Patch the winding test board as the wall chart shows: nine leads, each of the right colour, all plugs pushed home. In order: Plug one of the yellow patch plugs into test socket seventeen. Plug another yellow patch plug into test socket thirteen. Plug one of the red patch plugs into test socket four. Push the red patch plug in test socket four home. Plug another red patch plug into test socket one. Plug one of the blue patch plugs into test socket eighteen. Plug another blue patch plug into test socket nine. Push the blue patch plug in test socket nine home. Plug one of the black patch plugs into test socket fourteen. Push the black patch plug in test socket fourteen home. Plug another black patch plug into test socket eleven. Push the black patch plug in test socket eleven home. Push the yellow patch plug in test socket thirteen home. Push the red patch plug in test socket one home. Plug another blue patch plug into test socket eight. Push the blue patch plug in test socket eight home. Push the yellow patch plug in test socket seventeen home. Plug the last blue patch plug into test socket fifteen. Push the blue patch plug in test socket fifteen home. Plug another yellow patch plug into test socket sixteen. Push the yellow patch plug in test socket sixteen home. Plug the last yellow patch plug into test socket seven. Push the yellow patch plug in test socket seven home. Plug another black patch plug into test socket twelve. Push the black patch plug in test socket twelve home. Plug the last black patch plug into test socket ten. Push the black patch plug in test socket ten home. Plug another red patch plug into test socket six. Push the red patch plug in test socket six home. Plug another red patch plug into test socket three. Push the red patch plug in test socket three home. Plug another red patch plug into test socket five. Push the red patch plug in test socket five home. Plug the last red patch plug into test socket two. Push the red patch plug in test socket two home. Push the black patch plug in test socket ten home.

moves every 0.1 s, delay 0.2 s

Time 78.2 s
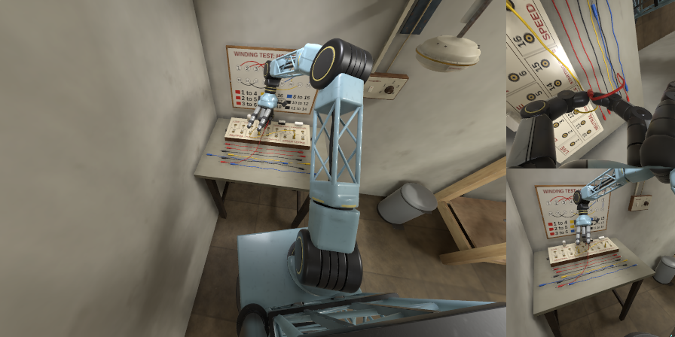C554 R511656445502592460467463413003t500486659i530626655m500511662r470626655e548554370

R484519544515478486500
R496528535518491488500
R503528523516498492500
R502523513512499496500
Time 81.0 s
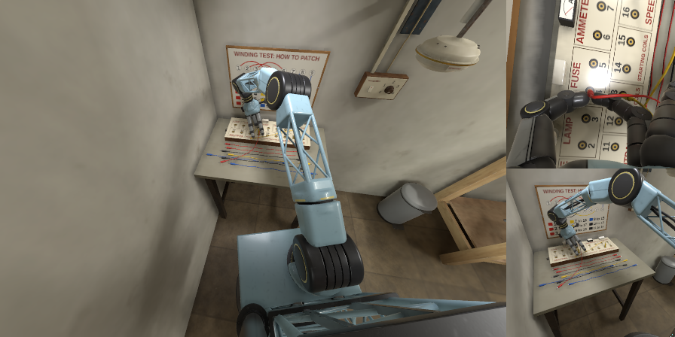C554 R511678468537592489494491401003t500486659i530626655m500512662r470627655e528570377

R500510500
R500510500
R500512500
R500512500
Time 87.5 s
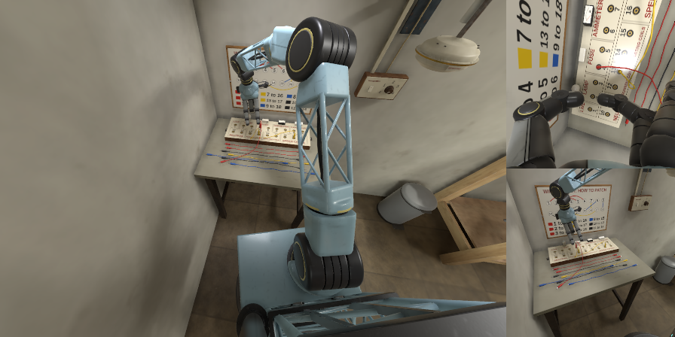C554 R497643460515597520501520402021t500477658i530625657m500521660r470625657e538530351

R456508434490490504500
R455509435490491504500
R456510436490491504500
R457514437490491503500
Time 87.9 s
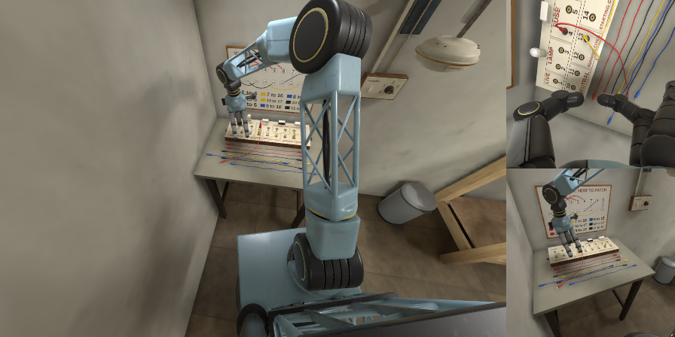C554 R478647431507599510515509401021t500477658i530625657m500521660r470625657e536523343

R463528446491492503500
R470543457492494502500
R482551474495496501500
R492551488497498501500
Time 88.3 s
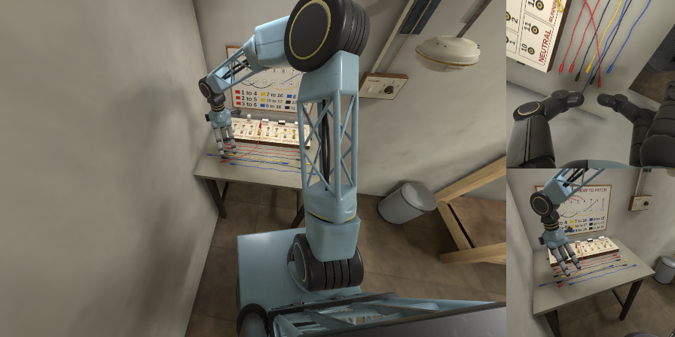C554 R461656407502600499526499403021t500477658i530625657m500521660r470625657e532525344

R498540495
R500527499
R500513500
hold
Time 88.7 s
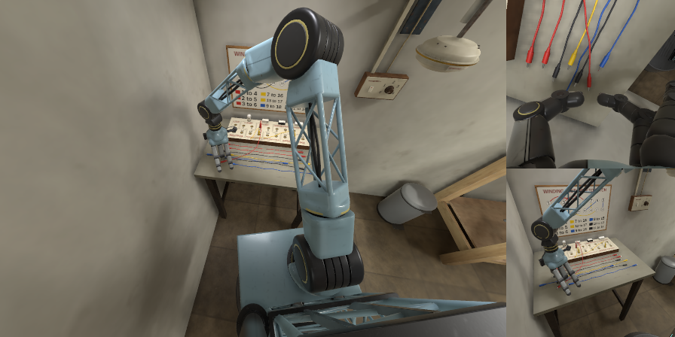C554 R457676401502600495529495404021t500477658i530625657m500521660r470625657e528532351

hold
hold
R500510499t500501500m500498500
R500520498500499500500i500499501m500498499
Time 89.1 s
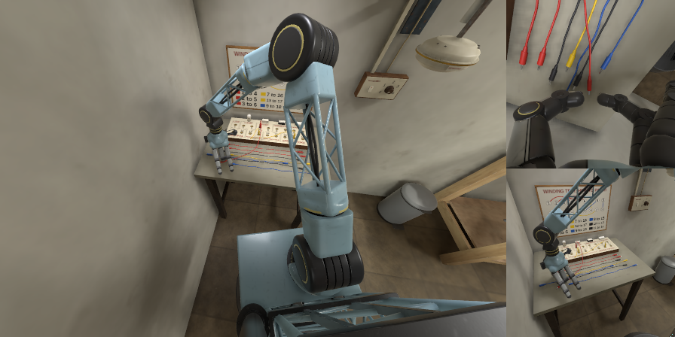C554 R457677401502600495529495404021t500477658i530625657m500521660r470625657e528533352

R499527499t500503499i500495504m500494498r500497502
R500526498500499500500t500500501i500500501m500499500r500500499e490512508
R501520496t500502499i500499501m500497499r500498501
R503512492t500501500i500503498m500502501r500502498
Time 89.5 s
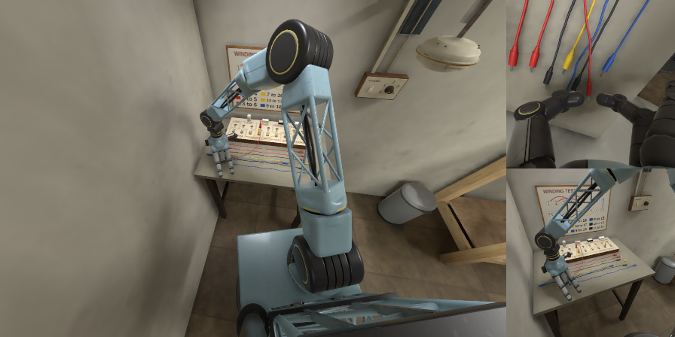C554 R457686400502600495530495405016t500479657i530622659m500517659r470623659e525538356

R506505489m500501501
R507504487
R507505486t500500501
R507507487
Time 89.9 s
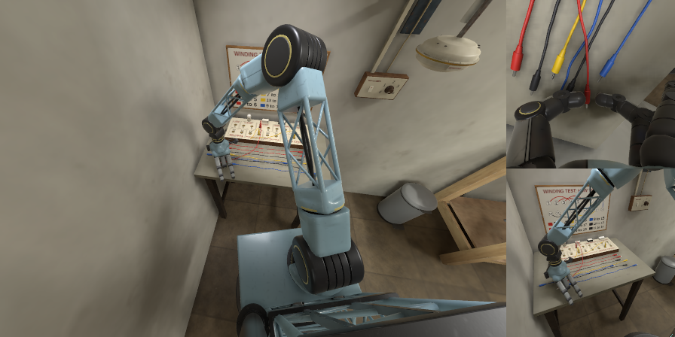C554 R458690397501600496530496405016t500479657i530625657m500518660r470624657e524536354

R505510491
R503511495t500499501
R502508498t500498502
hold
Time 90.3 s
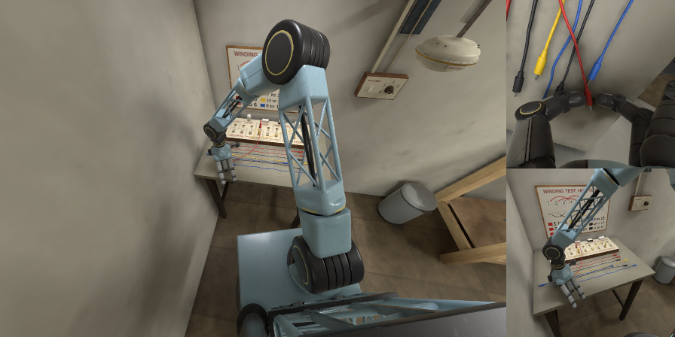C554 R460692393501600497530496405014t500481656i530625657m500518659r470624657e524535354

Rm500501501
Rt500498504m500501502
Rt500499503m500500501
Rt500503502m500496501
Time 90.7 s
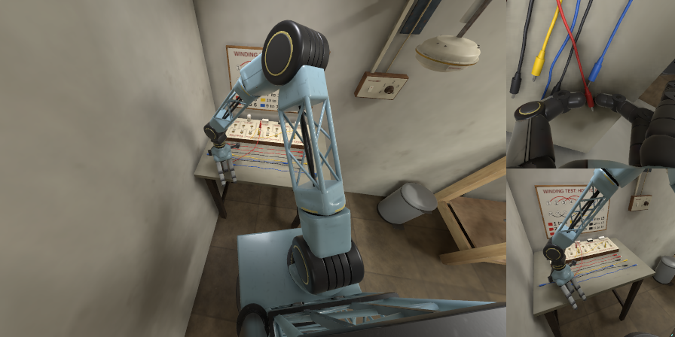C554 R460692392501600496530496405015t500480656i530625657m500518659r470624657e524535354

R502506498
Rm500496501
Rt500502502m500496501
Rt500497502m500496501
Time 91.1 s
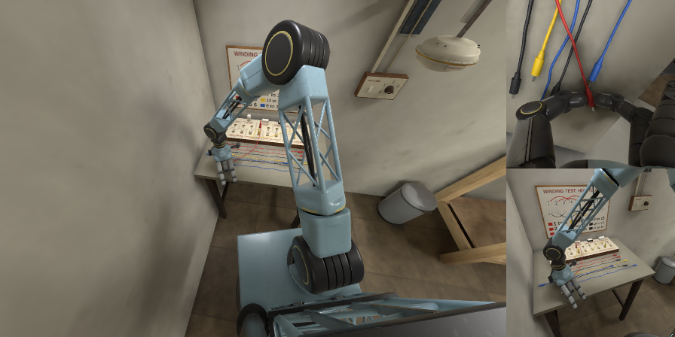C554 R460692392501600496530496405009t500482656i530625657m500514659r470624657e524535354

Rt500502500i500498501m500494497r500499502
Rt500507497i500495504m500486492r500496504
R501504500t500512494i500493506m500481488r500493506
R501495499i500492506r500493506
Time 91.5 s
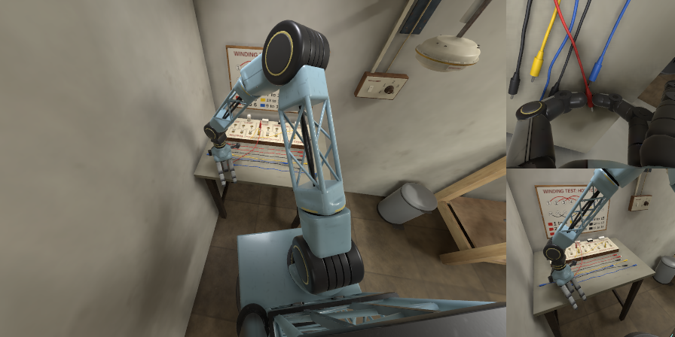C554 R460692392501600496530496405005t500483655i530622659m500511658r470623658e524535354

R501484499498502499500t500513495i500492506m500482490r500492506
R501473500493509498500i500492506r500492506
R501468502487518497500t500513494i500492505m500481489r500492506
R501473507485525496500i500492505m500480487r500492505
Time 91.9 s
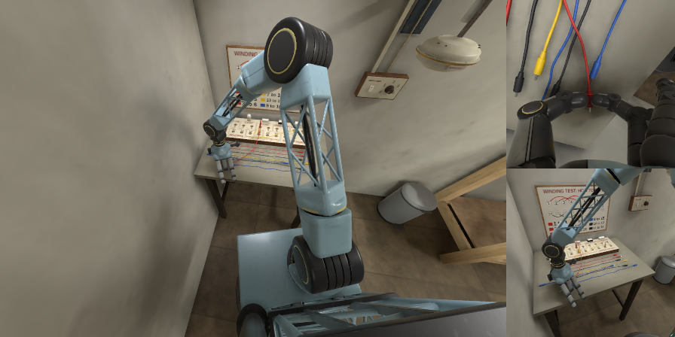C554 R461685392503600492524491403003t500485656i530613666m500510659r470614666e526534353

R503481513487530495500i500492505r500492505
R506490520490533493500i500492505r500493504
R508495525492535492500i500492505r500492504
R508498526492536492500
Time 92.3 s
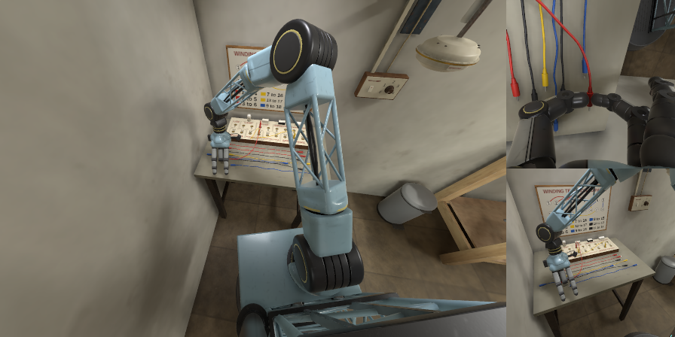C554 R462676398502596471474473407002t500485656i530602673m500511659r470604672e528537356

R508499527492536493500r500495503
R509499528492536495500i500499500r500495502
R510499528491535496500
R510499527490535497500
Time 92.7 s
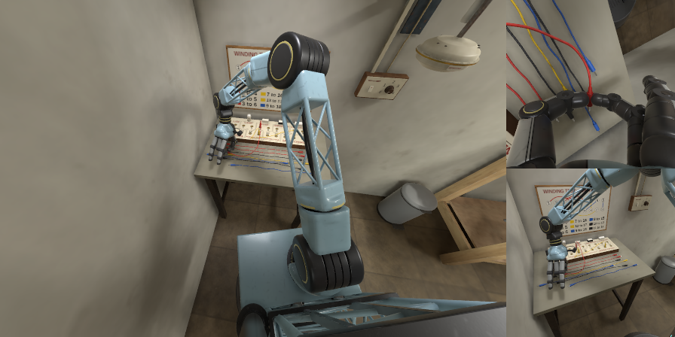C554 R466676410492592461428468439002t500485656i530598675m500511659r470596676e528543361

R509499526490535499500i500498501e511513512
R509499527490535501500
R509500527491533502500
R509510527493527500500
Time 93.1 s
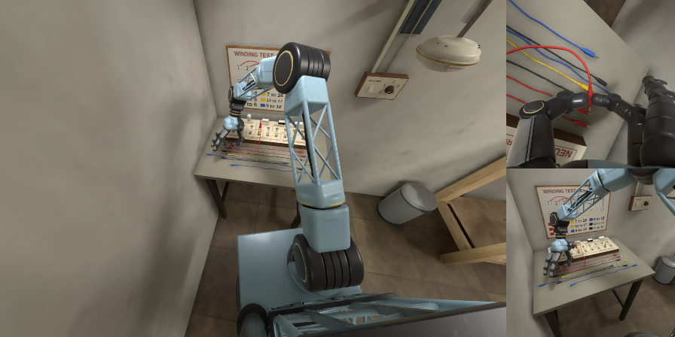C554 R469675421472586457407464489002t500485656i530596676m500511659r470595676e533549367

R507520525494519498500
R504523520497510498500
R502520513499503498500
R501510506501501498500
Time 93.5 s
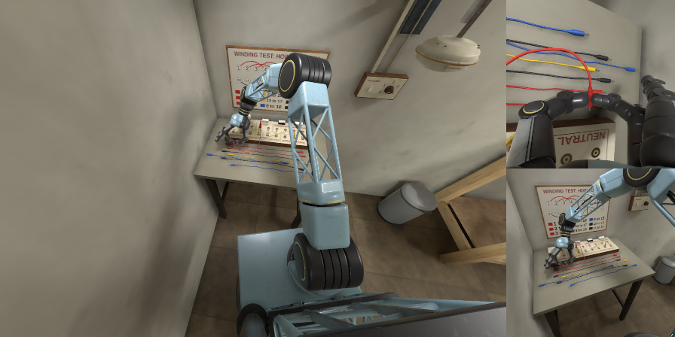C554 R471683431464583458407467514002t500485656i530596676m500511659r470595676e536558372

R500504502501500499500
hold
hold
Ri500509495r500508496
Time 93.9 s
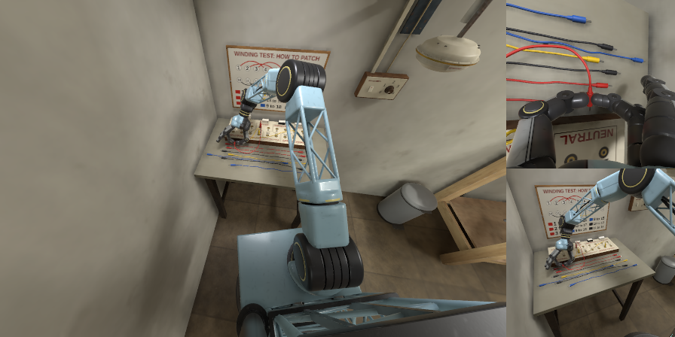C554 R471685432465584459406468514002t500485656i530596676m500511659r470595676e535560374

R500499499i500514492r500514493
Ri500514492r500514492
Ri500513491r500513492
Ri500513491r500513491
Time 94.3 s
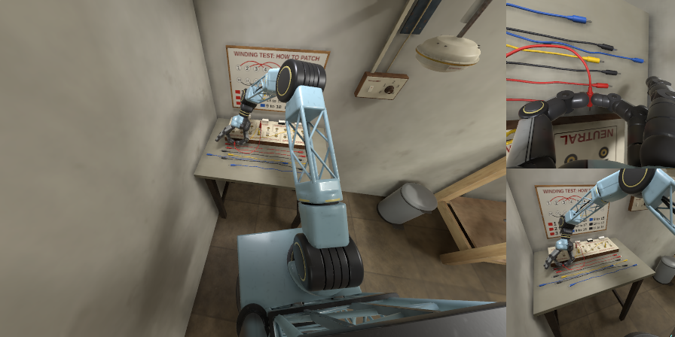C554 R471685432465584459406468514002t500485656i530608670m500511659r470607670e535560374

Ri500513490r500513490
Ri500510492r500511491
Ri500507494r500508493
hold
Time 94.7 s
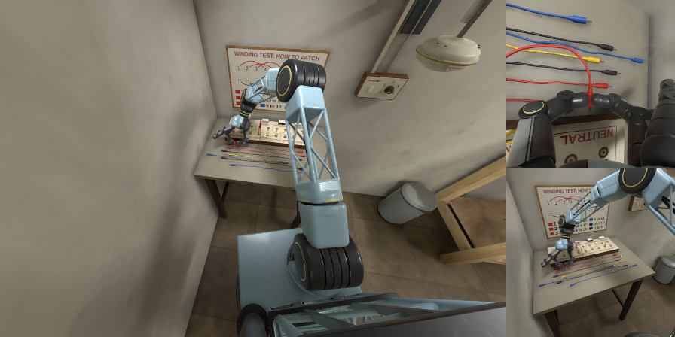C554 R471685432465584459406468514002t500485656i530623658m500511659r470623658e535560374

hold
R501499507
R503497513501500500500
R504495513503501501500
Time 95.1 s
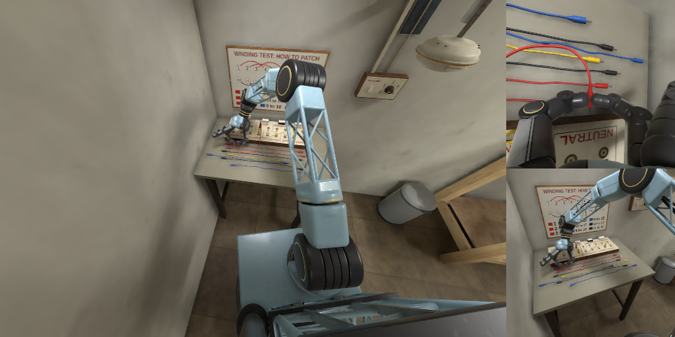C554 R472684433465584459406468514002t500485656i530627655m500511659r470626656e535561374

R505492510505502503500
R505491510507503503500
R505493510510504502500
R504494508513505501500
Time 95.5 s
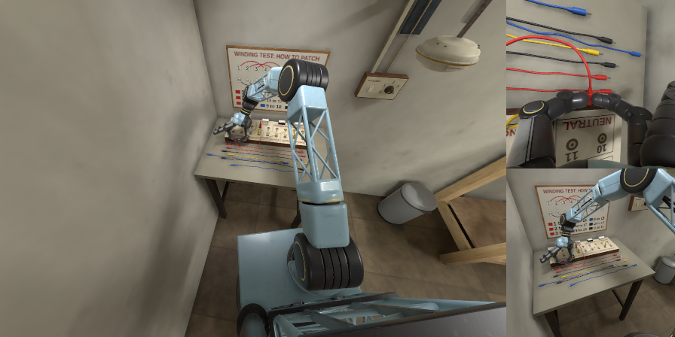C554 R473682437462585465408464514004t500485657i530627655m500511660r470626655e538559373

R503495506514505500500
R503496506515506499500
R502498505515506498500
R502498503514505498500
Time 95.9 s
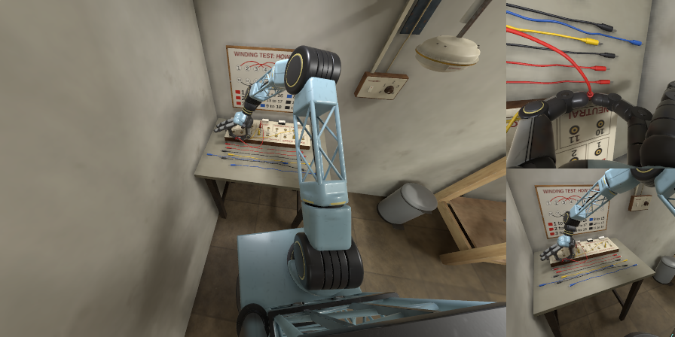C554 R474680440460590485409462514004t500485658i530627655m500511660r470626655e540548366

R502498502511504499500
R501498501507502499500
R501498501503501500500
R500500500
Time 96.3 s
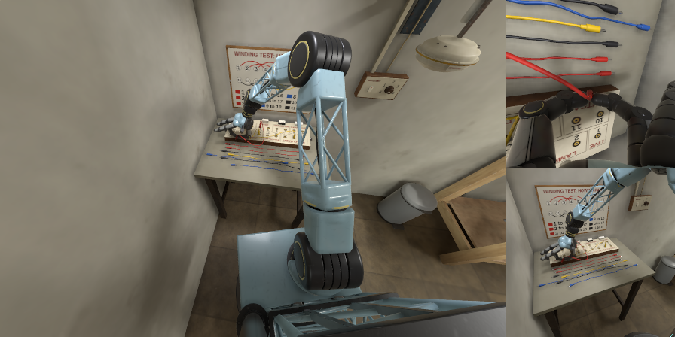C554 R475679441461592502409461514003t500485658i530627655m500511660r470626655e540540361

R500500501500500500500
hold
R500500500
hold
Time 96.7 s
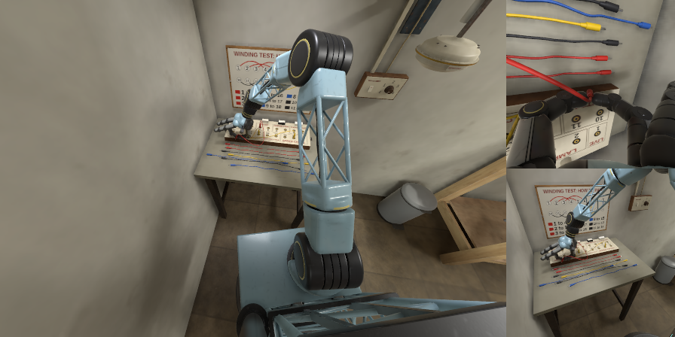C554 R475679441461592502409461514003t500485657i530627655m500511660r470626655e540540361

hold
hold
R502492494501500499500
R502483489502499499500
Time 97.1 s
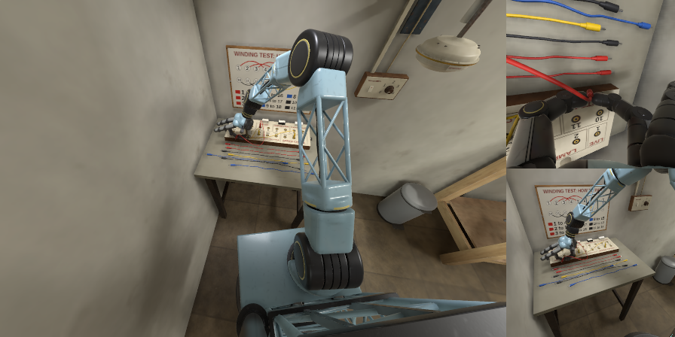C554 R475679441461592502409461514003t500485658i530627655m500511660r470626655e540540360

R500475487501490500500
R498475490499478500500e506497497
R496477495496468501500e505510509
R492478497495462502500
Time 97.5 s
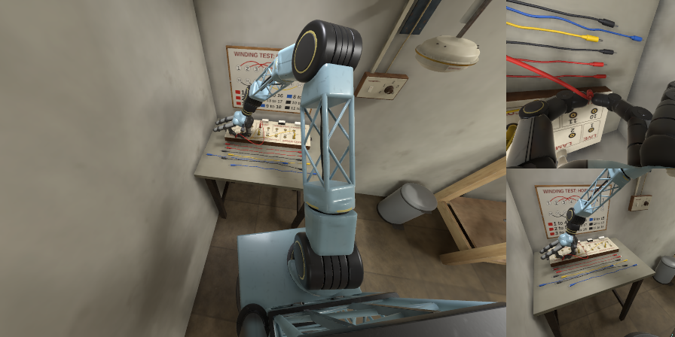C554 R475670437462592498408462499003t500485658i530626655m500511660r470626655e542535356

R492480500494460501500
R493481502494460500500
R492484505494459499500
R492488509495458498500
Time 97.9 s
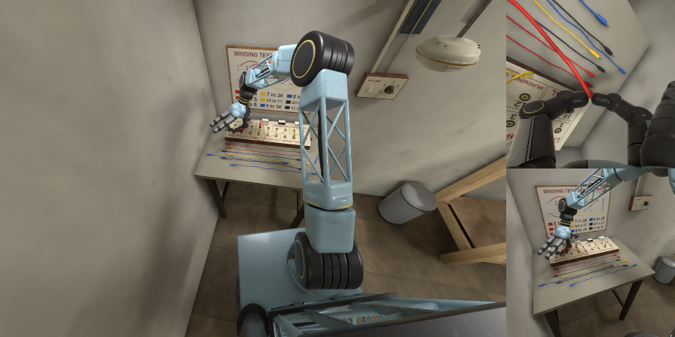C554 R472660436472590468427458445003t500485657i530626655m500511660r470626655e541545365

R492492513497457496500
R493495517499456495500
R493497518500455495500
R493498519501455495500
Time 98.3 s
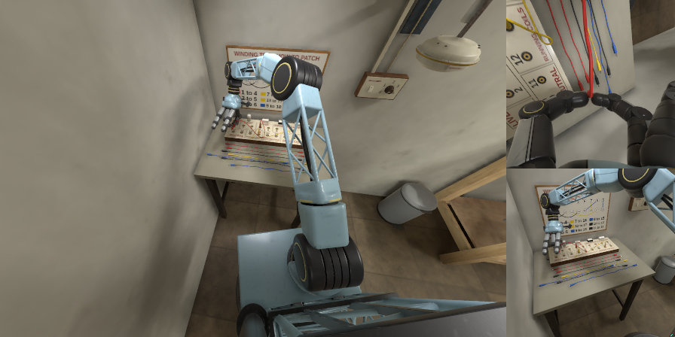C554 R470657441497590457466458416003t500485658i530626655m500511660r470626655e527563374

R493498519502456497500
R494498518502459499500
R497500517504470500500
R499502516506482501500
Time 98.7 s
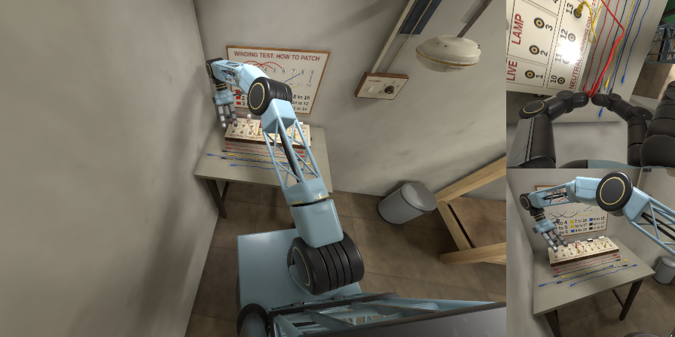C554 R468656449525591466524460411003t500485658i530626655m500511660r470626655e511576376

R501503515507487501500
R500504515507488502500e510494501
R500505515508489502500e521498506
R503514521516492500500e522488502
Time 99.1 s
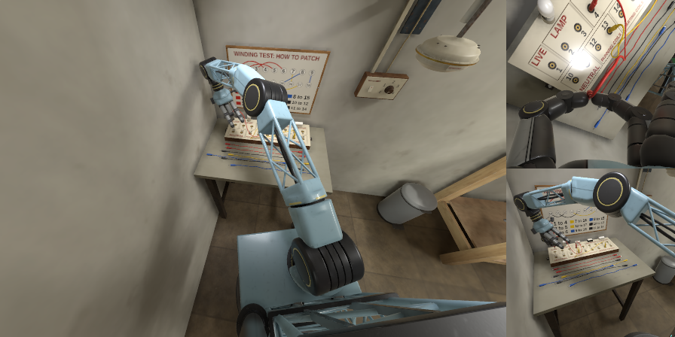C554 R468657457530594481545469416003t500485658i530626655m500511660r470626655e512574375

R503523526524495497500e515478494
R501525519523497498500
R501522511516499500500
R502513504508500500500
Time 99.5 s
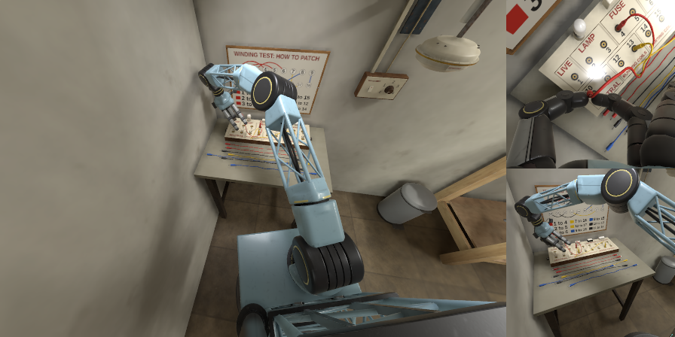C554 R469666466532594509552490415003t500485658i530626655m500511660r470626655e518568375

hold
hold
hold
R502502508501500499500
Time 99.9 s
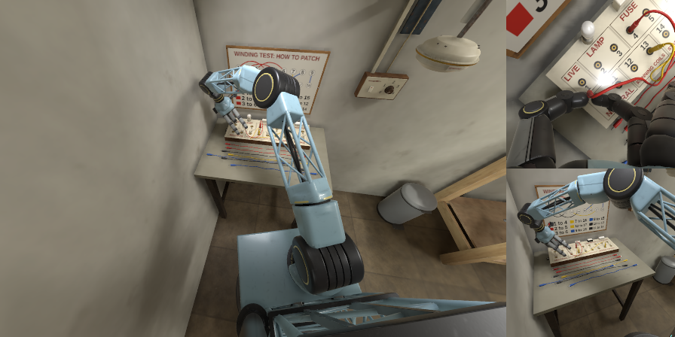C554 R469669467532593516552496415003t500485658i530626655m500511660r470626655e518566374

R503506515502500498500
R503512514501500498500
R502516509501500498500
R501516504
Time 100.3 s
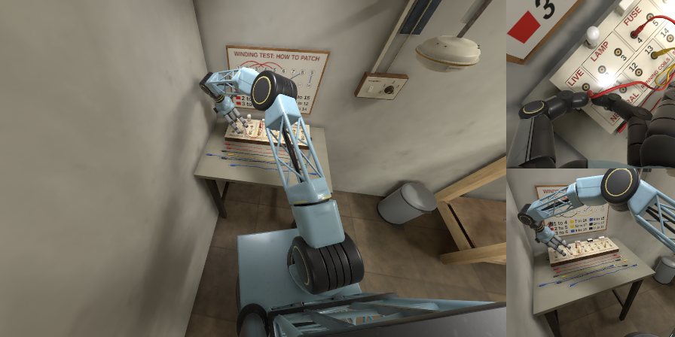C554 R470672472534592517552496415003t500485658i530626655m500511660r470626655e516571375

R500513501
R501509500
R500506500
R500503500
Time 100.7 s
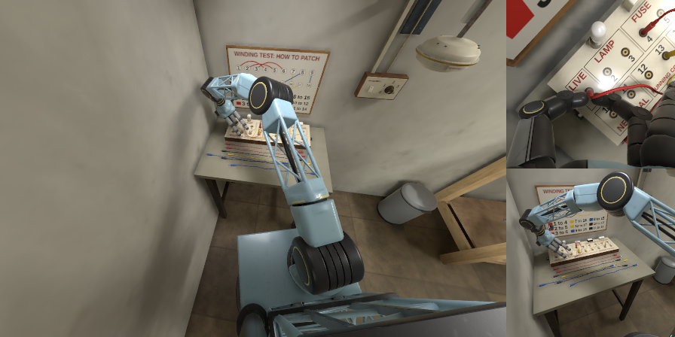C554 R470677473535592517552496415003t500485657i530626655m500511660r470626655e515575376

hold
hold
R500504500
R500507500
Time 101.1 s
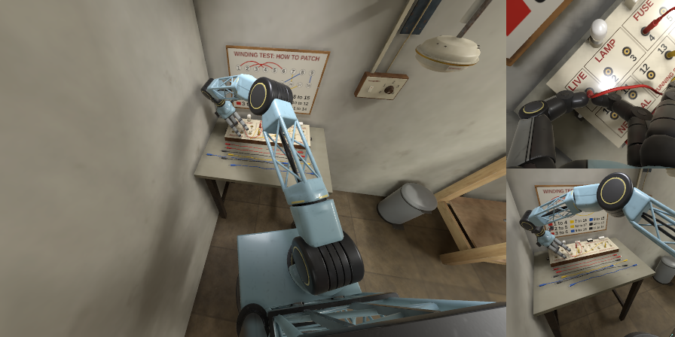C554 R470678473535592518552496415004t500485657i530626655m500511660r470626655e515575376

R500509499
R500509499
R500511500
R500513500
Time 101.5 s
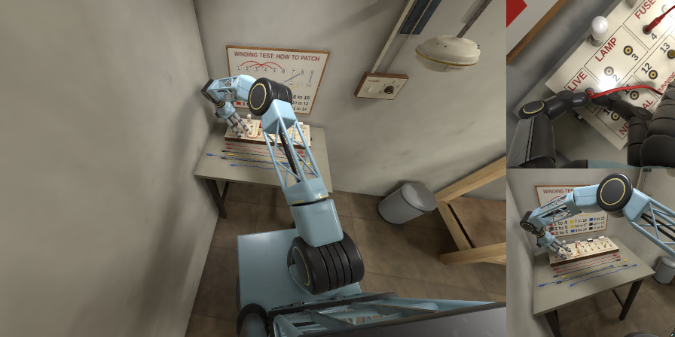C554 R470680474535592518552497415004t500484657i530626655m500511660r470626655e514576377

hold
hold
hold
hold
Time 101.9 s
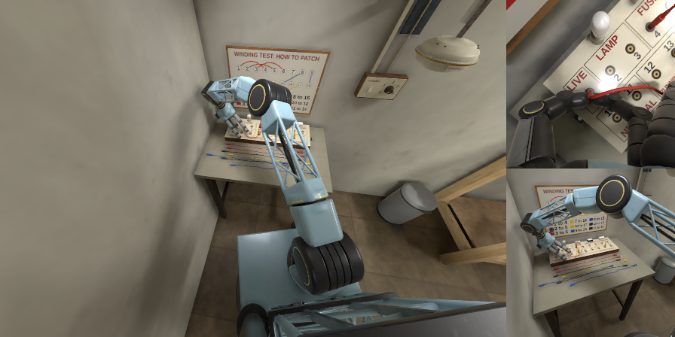C554 R470681473535592518552497415004t500484657i530626655m500511659r470626655e514577377

hold
R501506500
R501508500
hold
hold
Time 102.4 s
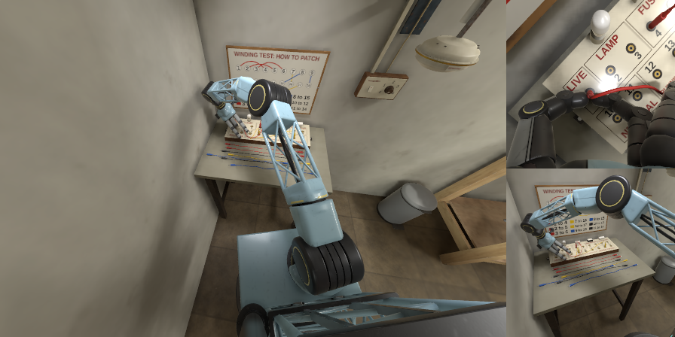C554 R470682473535592518552496415004t500485657i530626655m500511659r470627655e514577377

Rr500497503
Rr500496505
Rt500499501i500498501m500501500r500498502
Rt500495501m500508501r500498502
R501504500t500491501i500499501m500512501r500497503
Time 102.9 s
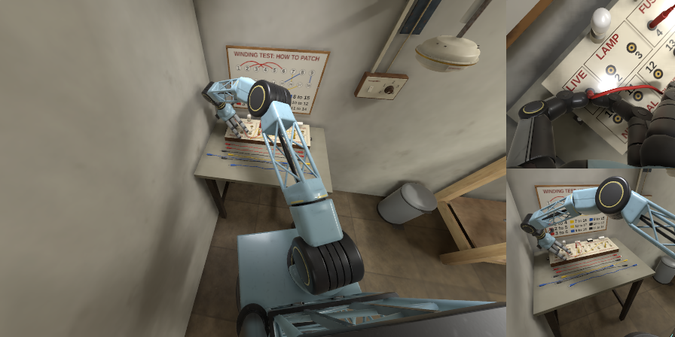C554 R470682473536592517552496415004t500484657i530626656m500511659r470626656e514578377

Rt500490502r500496503
Rt500490502m500504500r500497503
Rt500492502r500498502
R500502500t500493502m500499500
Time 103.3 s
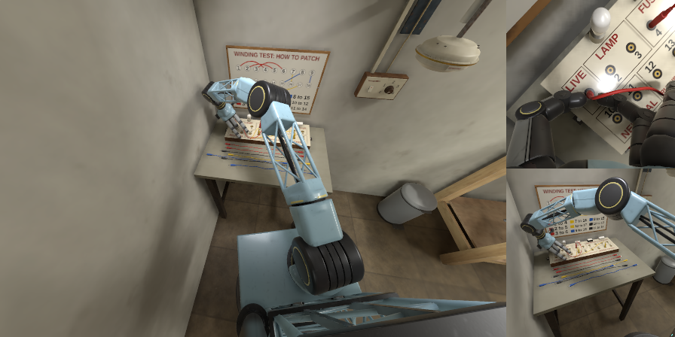C554 R470682473536592516552495415021t500478657i530625657m500522660r470626656e514578378

R498494500505500502500m500499500r500499500
R495483500508499505500m500499500r500500499
R493469501510499508500t500501501r500499500
R491458504510500510500t500504500
